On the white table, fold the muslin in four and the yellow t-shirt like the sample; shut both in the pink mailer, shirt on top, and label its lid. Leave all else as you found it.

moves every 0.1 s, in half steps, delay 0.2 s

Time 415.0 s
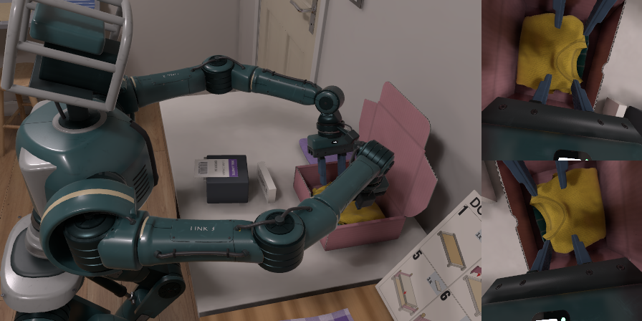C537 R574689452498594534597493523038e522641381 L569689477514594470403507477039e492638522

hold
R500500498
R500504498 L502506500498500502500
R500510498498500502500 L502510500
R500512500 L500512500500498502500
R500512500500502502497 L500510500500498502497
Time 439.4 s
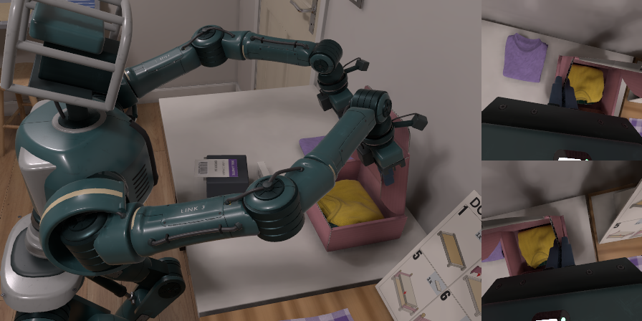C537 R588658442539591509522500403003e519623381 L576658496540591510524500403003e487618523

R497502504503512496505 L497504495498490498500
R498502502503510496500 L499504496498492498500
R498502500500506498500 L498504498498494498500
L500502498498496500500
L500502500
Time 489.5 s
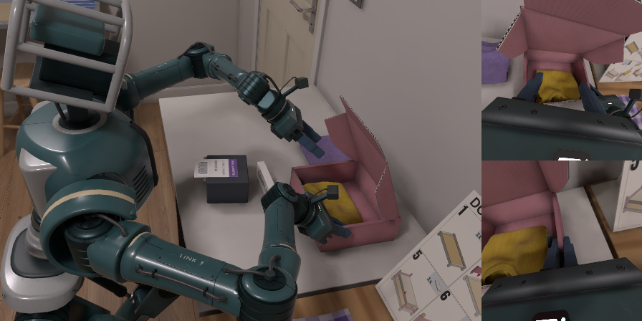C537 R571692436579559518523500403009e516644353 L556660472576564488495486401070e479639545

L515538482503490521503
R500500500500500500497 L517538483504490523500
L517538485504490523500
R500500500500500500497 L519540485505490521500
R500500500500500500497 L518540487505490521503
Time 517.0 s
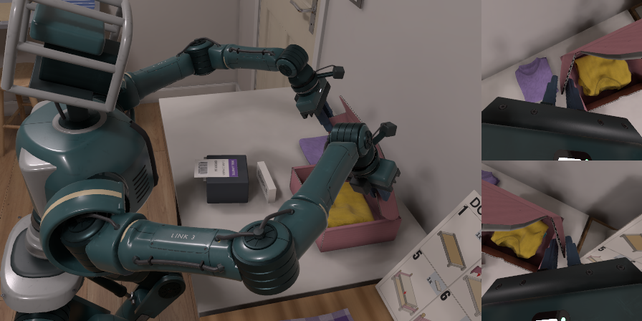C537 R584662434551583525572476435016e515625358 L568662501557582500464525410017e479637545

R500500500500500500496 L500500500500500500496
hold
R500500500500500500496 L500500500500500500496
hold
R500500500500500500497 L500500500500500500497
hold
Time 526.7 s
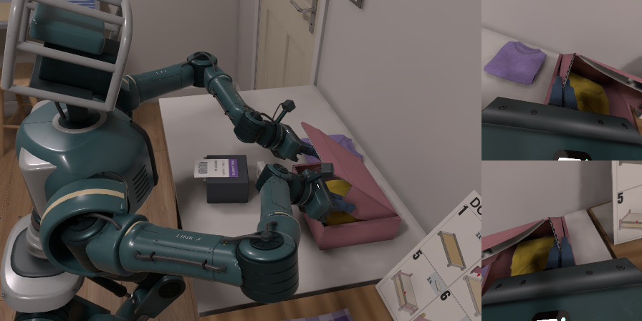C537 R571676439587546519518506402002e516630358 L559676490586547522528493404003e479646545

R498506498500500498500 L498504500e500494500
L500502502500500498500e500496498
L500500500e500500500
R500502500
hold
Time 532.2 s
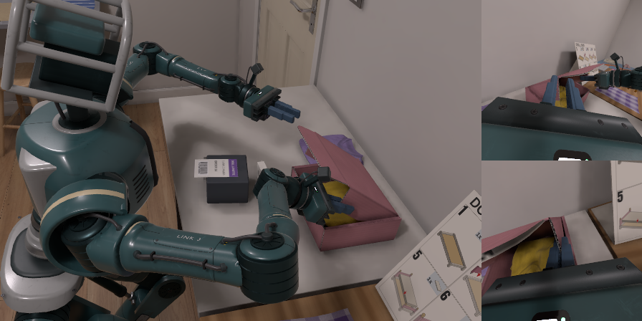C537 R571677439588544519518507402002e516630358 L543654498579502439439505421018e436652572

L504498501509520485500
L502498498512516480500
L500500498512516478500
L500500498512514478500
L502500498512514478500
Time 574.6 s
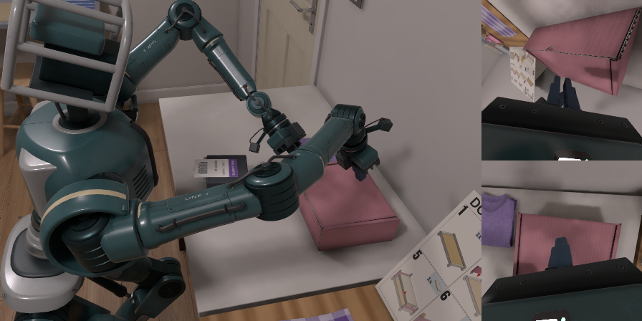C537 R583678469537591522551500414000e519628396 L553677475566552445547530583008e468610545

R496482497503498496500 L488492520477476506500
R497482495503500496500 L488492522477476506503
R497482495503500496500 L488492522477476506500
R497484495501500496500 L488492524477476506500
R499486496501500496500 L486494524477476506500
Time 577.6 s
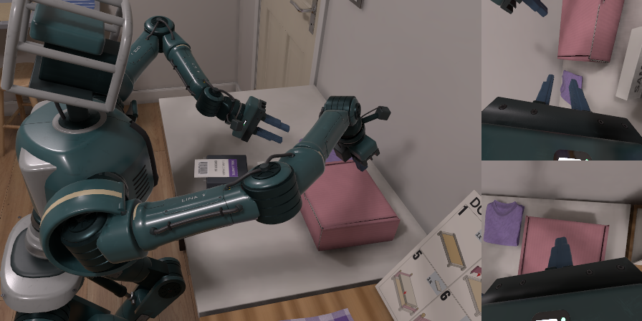C537 R582669467542587525552500415000e519623390 L537671502592539492461592504031e448630567

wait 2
B497500500
B489500500
B477500500
B464500500
B454500500
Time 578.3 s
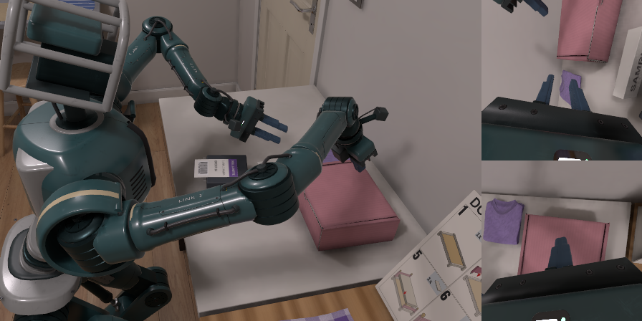C537 R578669466542587525552500415000e514623389 L533671501592539492461592504031e443630566

B445500499
B439500499
B435500500
B434500500
B435500500
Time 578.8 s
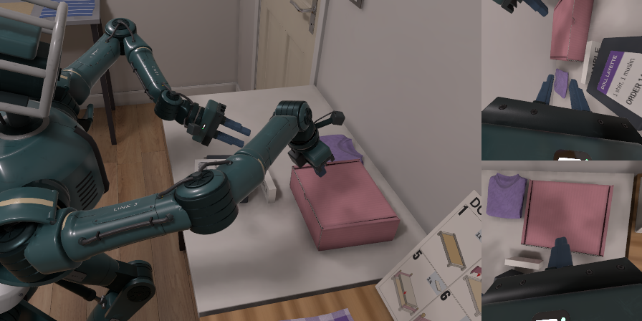C537 R549669459542587525552500415000e486623382 L504670494592539492461592504031e414630559

B439500499
B445500499
B454500500
B463500500
B475500500
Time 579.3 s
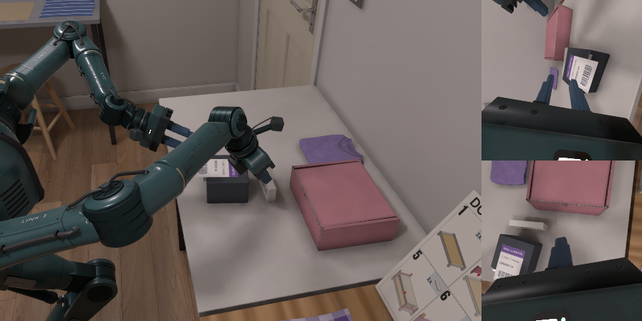C537 R520669452542587525552500414000e460623376 L476670487592539492462592504031e389630553

B487500500
hold
hold
hold
hold
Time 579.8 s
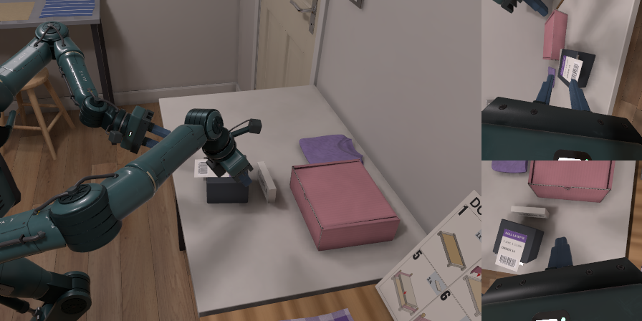C537 R512669451542587525552500414000e448623373 L467671486592539492461592504031e377630551

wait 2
L500504500500500498500
L500508500499498494500
L500512502499496492500
L500514502500496490500
L502514502500496488500
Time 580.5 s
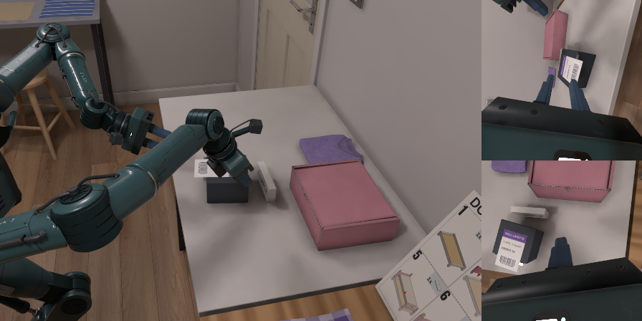C537 R512669451542587525552500414000e448623373 L467671486593537493463593504031e378631551

L502518500500496488500
L502520500500496486500
L502520502498496486497
L502522502498494486500
L504524501499494484500
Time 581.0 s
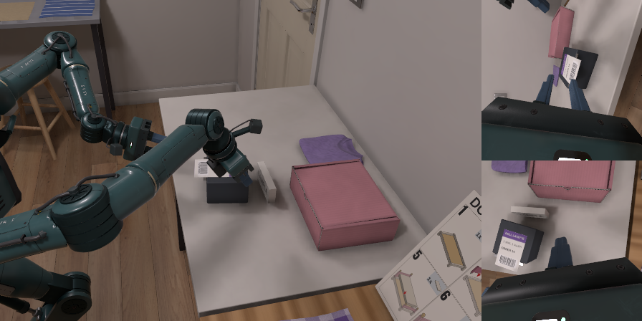C537 R511669451542587525552500414000e448623373 L467676486596527496474596502031e380638551

L504524501501494484500
L504524501500496486500
L504524501498496486500
L506522501498496486500
L512520502500496488500
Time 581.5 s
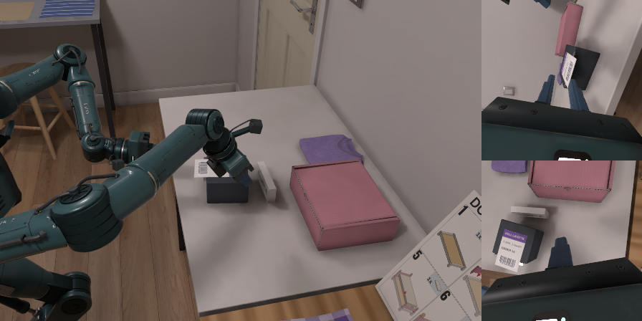C537 R511669451542587525552500414000e448623373 L468682486599513500487599501028e385647549

L516518501502496490497e522514488
L516518501499498492497
L516514501499498492500
L510508500
hold
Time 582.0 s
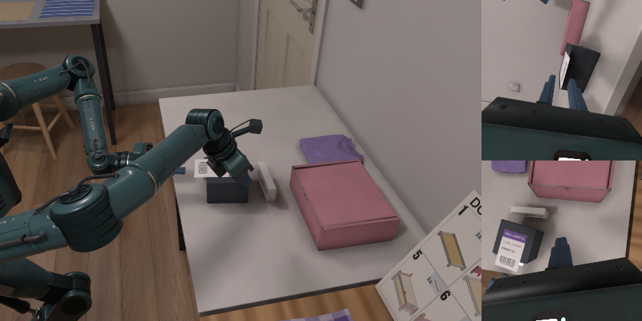C537 R512669451542587525552500414000e448623373 L472687487600501503499600500025e390654545

hold
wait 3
L502500502
hold
hold
hold
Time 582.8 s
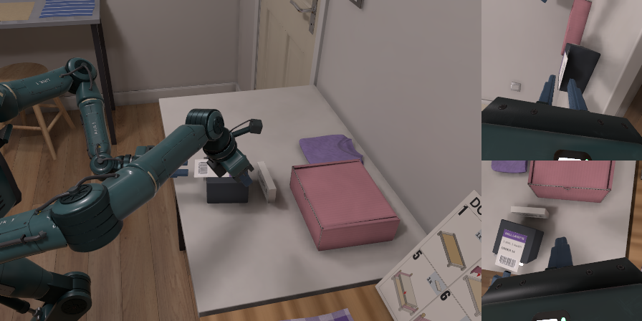C537 R512669451542587525552500414000e448623373 L473688487600500504500600500025e391654545

L502500500
L504502501
L508502501500500500497
L510502502
L510502500500500500495
L510502500
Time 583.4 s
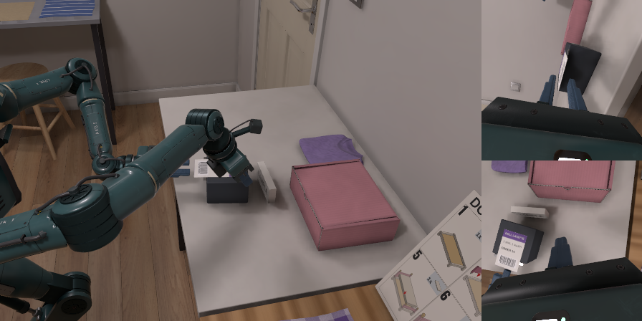C537 R512669451542587525552500414000e448623373 L474688487600500504500600500022e391654545

L512502500
L512500500
L510500500
L510500502500500500496
L512500502
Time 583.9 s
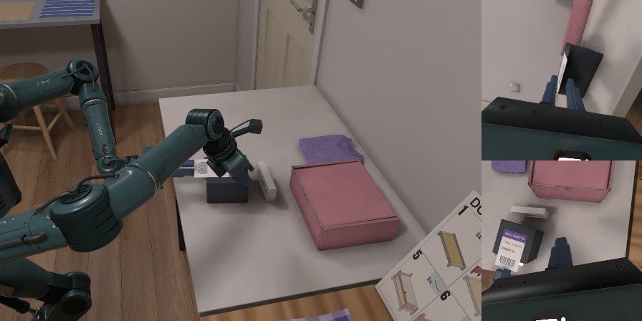C537 R512669451542587525552500414000e448623373 L478689487600500504500600500019e392654544

L512500502
L510500500
L506500499
hold
hold
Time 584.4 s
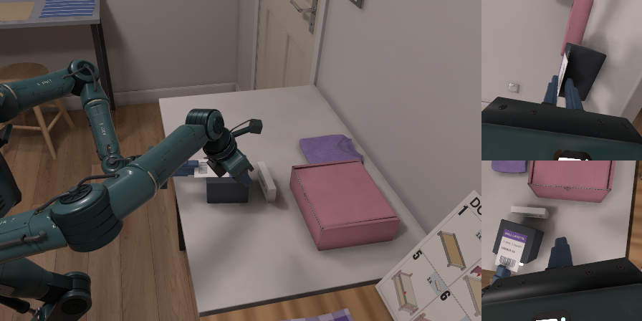C537 R512669451542587525552500414000e448623373 L480688487600500504500600500015e393654543

L500500500
hold
L500500500500500500485
hold
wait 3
L500502500500500502500
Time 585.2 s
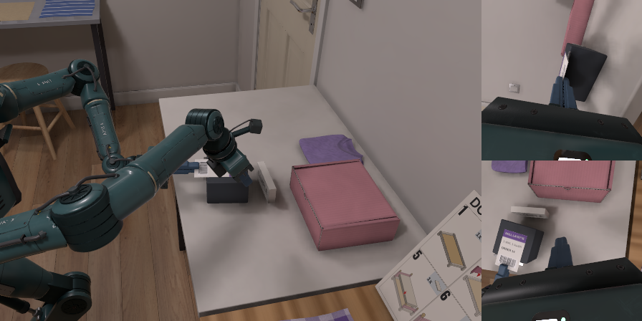C537 R511669451542587525552500414000e448623373 L480688487600499504501600500000e393654543

hold
hold
hold
hold
hold
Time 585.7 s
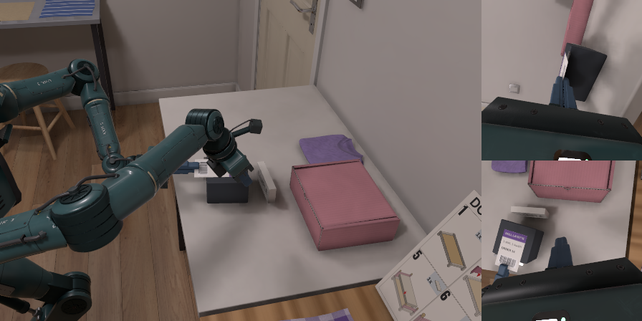C537 R511669451542587525552500414000e448623373 L480688487600500504500600501000e393654543

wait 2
L498500500
L496496499497500504500
L494492499
L494490501499500504500
L496490501499500504500e497484504
L496490499499500504500
L498488500499500504500
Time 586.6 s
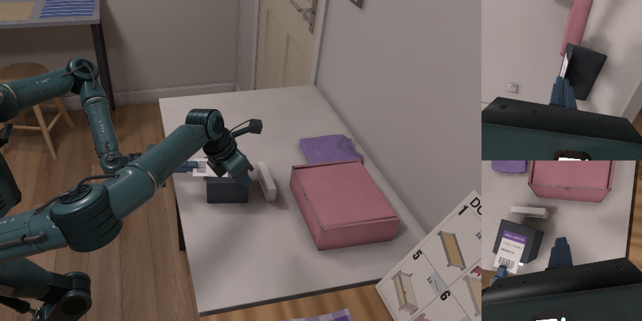C537 R511669451542587525552500414000e448623373 L479687487600502504498600500000e393653544

L498488502499500504500
L498488500
L498490500500500502500
L498490500499500504500
L498490500
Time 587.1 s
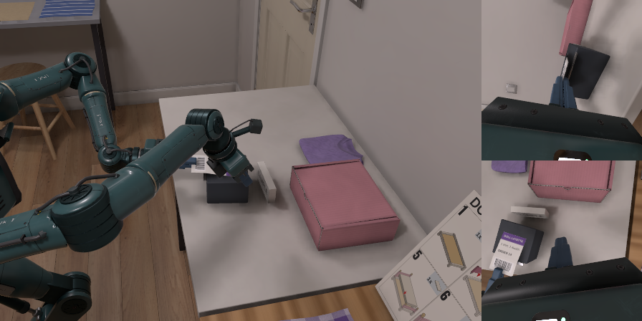C537 R511669451542587525552500414000e448623373 L479684487600506504494600499000e392650545

L498490500500500502500
L500490500500500502500
L500492500
L500496500502500502500
hold
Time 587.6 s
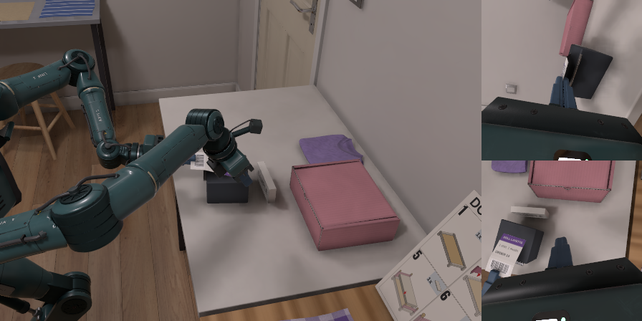C537 R511669451542587525552500414000e448623373 L478681487600508504492600499000e391647545

L500500500500500500500
hold
hold
R503498494 L500492500
R504498490500498500500 L498482500
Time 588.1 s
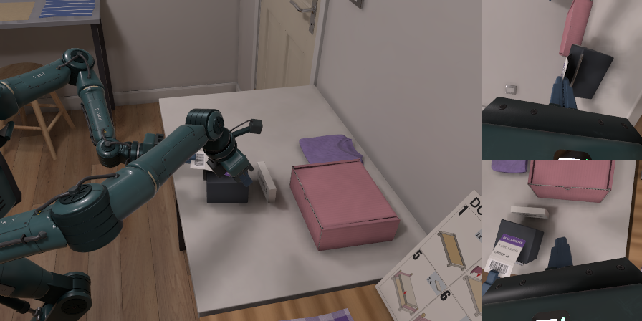C537 R512669451542587525552500414000e448623373 L478681487600509504491600499000e391647546

R504496487500496500500 L498474498500498500500
R505496485500496498500 L497472495
R507496481502496498500 L499472492e505480497
R510494479502494500500 L499474492502498500500
R510494479500494500500 L502476490
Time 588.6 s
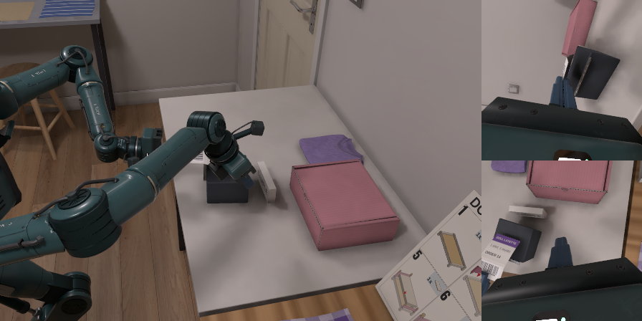C537 R513668447542587527554499416000e448623371 L478676486599509505491600499000e390645546

R510496477500494500500 L502482488500496500500
R508494477500494498500 L505480481
R508494475502494498500 L507482473500496500500
R510492475502494498500 L509484469500494500500
R511494473500494500500 L511486461500494500500
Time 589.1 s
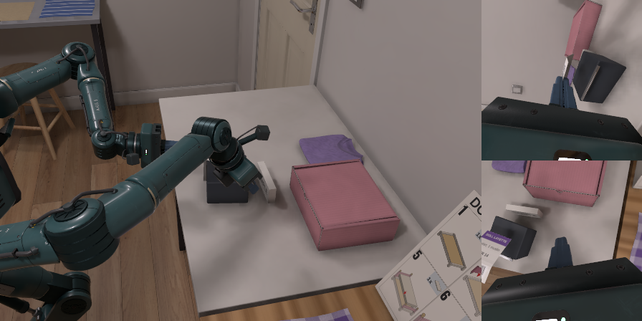C537 R515666441541586530559500419000e449623364 L479669482599509508491600499000e395641542

R510494475500494500500 L514488456500496500500e545490459
R510494475500494498500 L514490454500494500500
R510494477502494498500 L514492452500494500500
R507494481 L514494454500494500500
R507496483500496500500 L513498458500496500500
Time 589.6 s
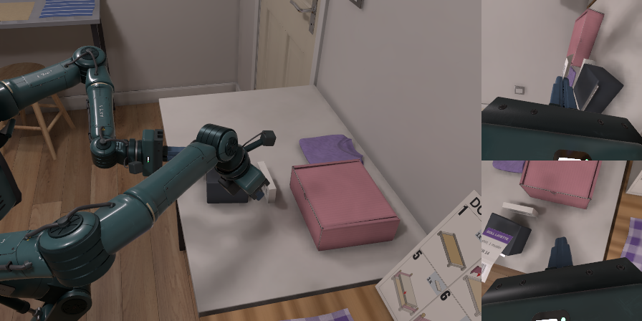C537 R518665435541585533563500422000e448624359 L482666471599509513491600499000e405640534

R507496483500496500500 L513500460500496500500
R507496485500496500500 L513500462500496500500e529502458
R506496489 L510500463500494500500e530498454
R503498494 L510500465
L510500467498496500500
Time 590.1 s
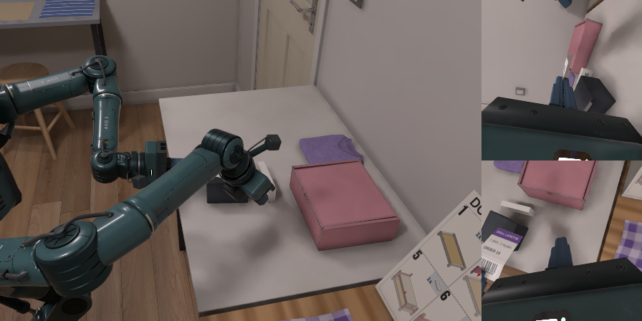C537 R519663430540585535566500425000e448625356 L485666460598509517491600499000e414641522

L511504469500496502500
L511500469500496500500
L509498473500496500500
L506500477
L506500479500498500500
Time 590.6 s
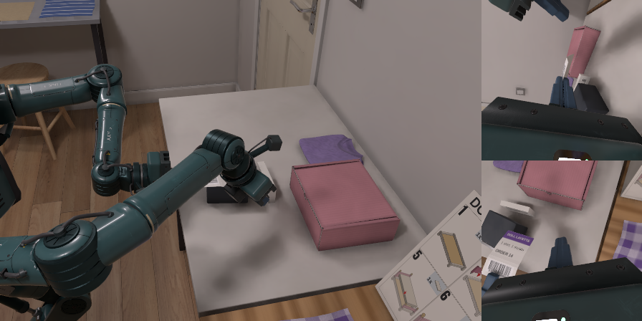C537 R520663430540585535566500425000e448624355 L488666452597509521492600498000e420642512

L507500483500498500500
L504500490
hold
hold
B503500500
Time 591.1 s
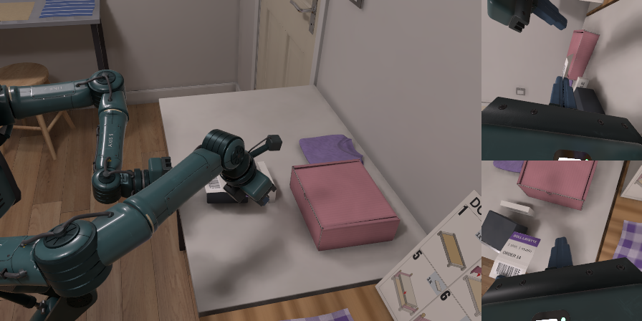C537 R520663430540585535566500425000e448624355 L489666448597509523491600498000e422643506

B512500500
B524500500
B536500499
B546500499
B555500499
B561500499
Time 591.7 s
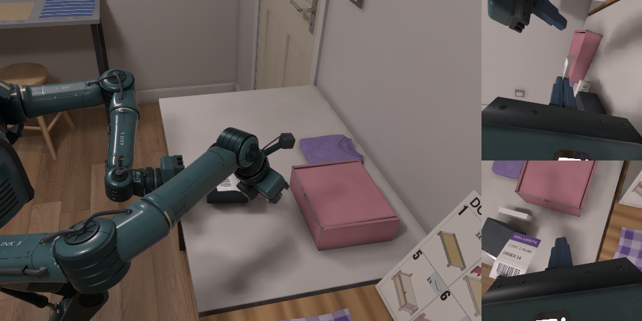C537 R528663432540585535566500425000e457624357 L498666450597509523491600498000e431643508

B564500499
B565500499
B565500499
R500500500 B561500499
B555500499
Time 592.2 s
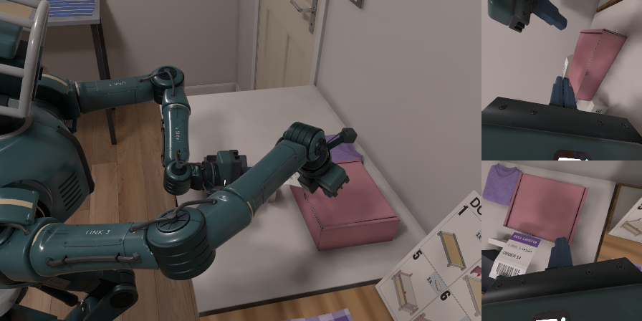C537 R560663438540585534565500424000e488624364 L529666456597509522491600498000e463643515

B547500499
B537500500
B525500500
B513500500
hold
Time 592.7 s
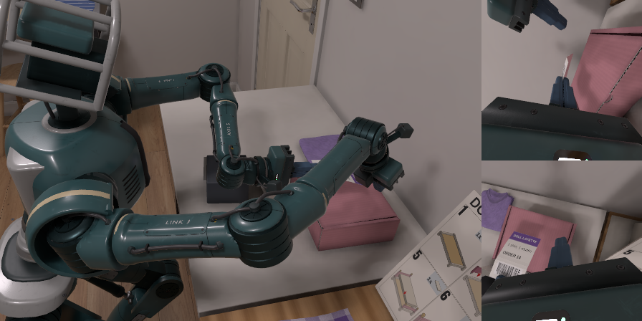C537 R589664444540585534565500424000e517624370 L558666462597509522491600498000e492643521

hold
hold
hold
hold
hold
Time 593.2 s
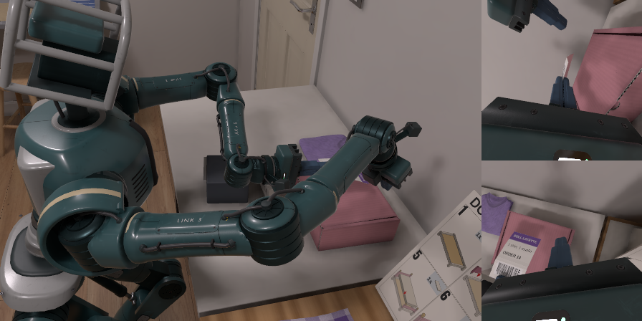C537 R590663444540585534565500424000e518624370 L560666462597509522491600498000e493643522

R497502504 L504504503
R497502508498500502500 L507506505
R496504510 L509510508500500502500
R496504512497502504500 L509510508
R494506511 L509510508500502502500
R494506513497502504500 L511512508500502502500
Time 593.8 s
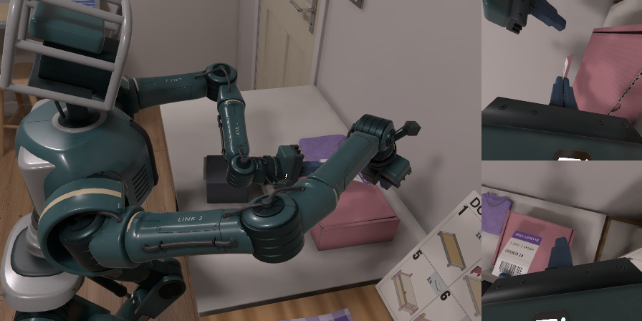C537 R590664445539586534565500424000e518624372 L561667463597509522491600498000e493644522

R494506513 L511514508499502504500
R493506515497502504500 L509516506
R491508515495502503500 L507516505500500502500
R491510517495500505500 L507518505499502504500
R493508517497502506500 L506518503
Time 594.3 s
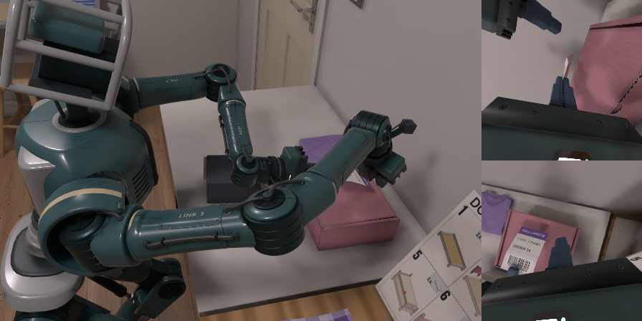C537 R588665449537588531564500423000e519624377 L564671465597512521488599498000e493646524

R493508519497502504500 L502520502499500504500
R491510519495502503500 L500520500499500506500
R493512517495502505500 L500520500497500506500
R493512519497502506500 L498518500497500508500
R493512519497502504500 L496516499498500510500
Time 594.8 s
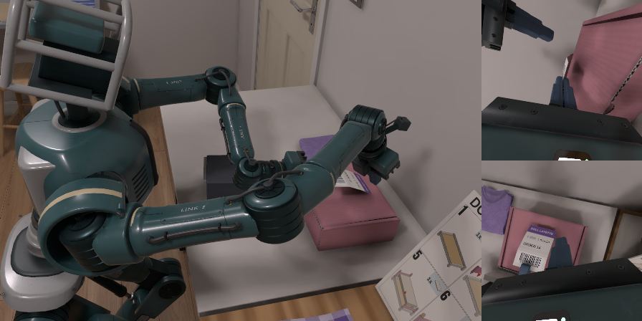C537 R586668454534590527563500422000e519624383 L565676466597516520484599497000e492648524

R491512517495502503500 L494512497498500512500
R493512517495502505500 L494512497498500514500e500494502
R493512517497502506500 L494512499498500514500e500492502
R493512517497502504500 L496510499496500512500e500492502
R493512517497502504500 L496512499496500512500e500496502
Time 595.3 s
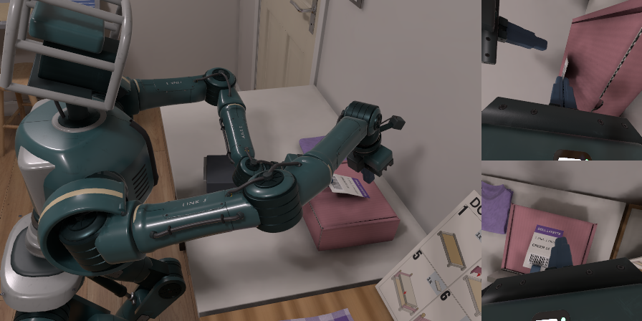C537 R584671459530593523561500421000e520626390 L564680466594526520474596495000e492648525

R493512517497502504500 L498512500498500512500e500498502
R495514517497502504500 L498510500498500512500e497502504
R495512515497502504500 L500508500498500512500
R494512513497502504500 L500510500498500510500
R494514513497502504500 L500510500499500508500
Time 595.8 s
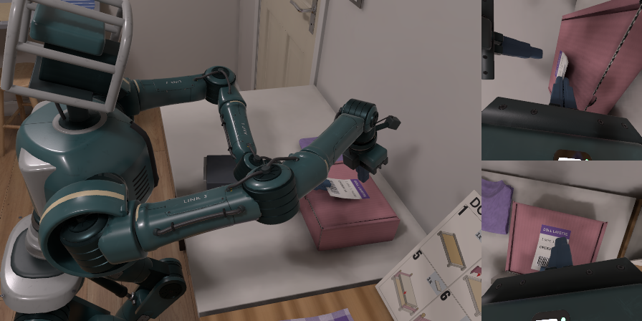C537 R582674463527594520560500420000e519627395 L563682465591536519465593493000e492647525

R496510513497502504500 L500504500
R496510512497500504500 L500502500499500504500
R496508510498500502500 L500504500
R496508510498502502500 L500502500500500502500
R499506508498502502500 L500502500500500502500
